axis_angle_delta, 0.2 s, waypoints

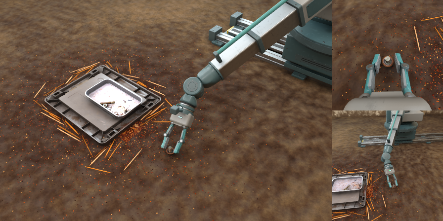R 838 -225 31, 79 18 -59, 22 -98 0, 38. Camera 1367 269 898, -52 -50 -69, -67 74 -4

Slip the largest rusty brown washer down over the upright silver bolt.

position: 0.0 0.0 0.7; rotation: -0.71 0.28 0.64 0.5; gripper: 7.0
